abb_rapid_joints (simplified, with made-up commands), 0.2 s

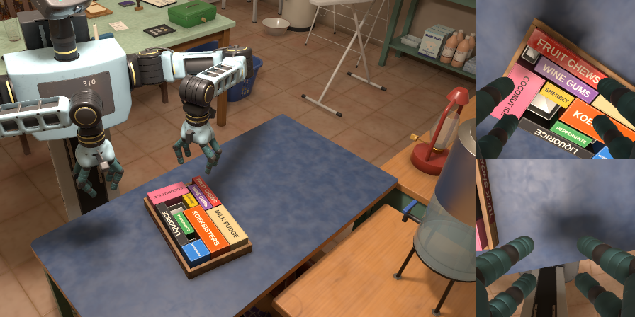R joints 109 22 -90 97 -73 95 -17, 426 -26 180, 1 0 -100, 5 -100 1, 34, tips 19 -25 131, 19 25 131, -19 25 131, -19 -25 131. L joints 106 61 -89 114 -77 100 89, 423 238 163, 0 0 -100, 81 58 0, 68, tips 19 42 131, 19 -42 131, -19 -42 131, -19 42 131. Torso joints 614. Base. Camera 1276 -139 913, -67 40 -62, 47 88 5
T_ROB_R: MoveAbsJ [108.7,21.9,-90.0,97.0,-72.6,94.8,-17.3], v10, fine, tool0;
T_ROB_R: g_MoveTo 34.3;
T_ROB_R: Set_thumb [18.5,-25.2,131.2];
T_ROB_R: Set_index [18.6,25.3,131.1];
T_ROB_R: Set_middle [-18.6,25.0,131.1];
T_ROB_R: Set_ring [-18.6,-25.2,130.6];
T_ROB_L: MoveAbsJ [105.9,61.0,-89.5,113.7,-77.2,100.0,89.5], v10, fine, tool0;
T_ROB_L: g_MoveTo 67.7;
T_ROB_L: Set_thumb [18.6,42.0,131.0];
T_ROB_L: Set_index [18.6,-42.0,131.1];
T_ROB_L: Set_middle [-18.6,-41.8,131.3];
T_ROB_L: Set_ring [-18.6,41.9,130.9];
Set_torso [614.3];
Set_base [0.0,0.0,0.0];

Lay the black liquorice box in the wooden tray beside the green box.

Stop;
